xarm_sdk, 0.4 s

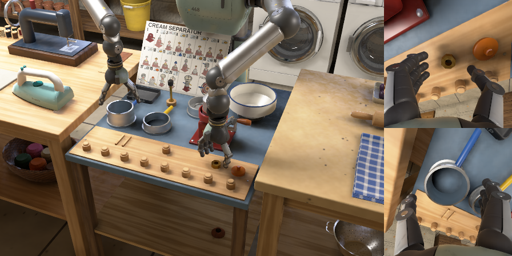R 457 -264 96, -1 0 -100, -58 82 1, 126, tips 0 -76 145, 23 74 146, 0 74 147, -23 74 146. L 602 204 42, -2 -1 -100, 47 88 -2, 79, tips 0 49 145, 23 -47 147, 0 -48 147, -23 -47 147. Base. Camera 1735 573 1010, -76 -31 -58, -37 93 -1
right.set_servo_cartesian([457.2, -263.6, 96.2, 179.7, -0.1, -144.9])
right.set_gripper_position(850)
right.move_thumb(0.0, -75.9, 144.9)
right.move_index(23.0, 73.8, 146.5)
right.move_middle(0.0, 73.6, 146.8)
right.move_ring(-23.0, 74.0, 146.4)
left.set_servo_cartesian([602.4, 204.2, 41.8, -179.1, -0.6, 152.0])
left.set_gripper_position(535)
left.move_thumb(0.0, 49.3, 144.8)
left.move_index(23.0, -46.8, 146.5)
left.move_middle(0.0, -47.8, 147.0)
left.move_ring(-23.0, -47.1, 146.7)
base.move(0.0, 0.0, 0.0)

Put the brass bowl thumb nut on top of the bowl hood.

right.set_servo_cartesian([457.2, -263.4, 96.3, 179.6, -0.1, -144.9])
right.move_thumb(0.0, -75.8, 144.9)
right.move_index(23.0, 73.0, 146.7)
right.move_middle(0.0, 73.3, 146.8)
right.move_ring(-23.0, 74.0, 146.5)
left.set_servo_cartesian([601.9, 204.4, 26.2, -179.1, -0.5, 152.0])
left.set_gripper_position(390)
left.move_thumb(0.0, 39.3, 144.9)
left.move_index(23.0, -35.3, 146.5)
left.move_middle(0.0, -36.2, 147.0)
left.move_ring(-23.0, -35.2, 146.8)
base.move(0.1, 0.1, 0.0)
